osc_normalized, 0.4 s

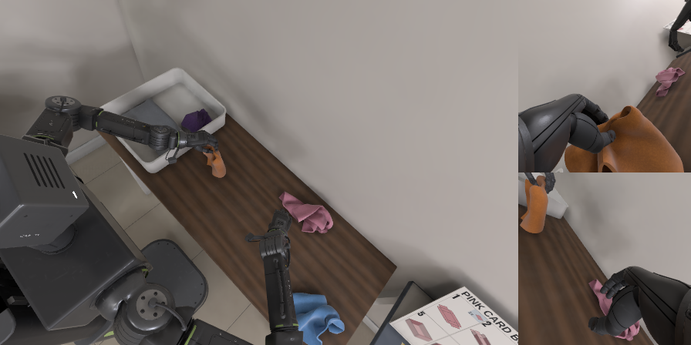R 494 -238 930, 15 7 -99, 90 41 17, 40, tips 12 13 104, 18 65 105, 3 65 105, -11 65 102, -24 68 92. L 522 124 941, 43 -34 -84, -74 40 -54, 6, tips 16 -33 103, 18 -53 106, 3 -51 106, -11 -47 103, -23 -48 92. Base. Camera 188 -304 1828, 40 24 -89, 70 -70 13

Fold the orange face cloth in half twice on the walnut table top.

[0.000, 0.000, 0.000, 0.000, 0.000, 0.000, 0.02, 0.000, 0.000, 0.000, 0.000, 0.000, 0.000, 0.000, 0.000, 0.000, 0.000, 0.000, 0.000, 0.000, 0.000, 0.000, -0.241, -0.008, -0.083, 0.060, 0.007, 0.006, 0.99, 0.000, 0.000, 0.000, 0.000, 0.000, 0.000, 0.000, 0.000, 0.000, 0.000, 0.000, 0.000, 0.000, 0.000, 0.000, 0.000, 0.000, 0.000]
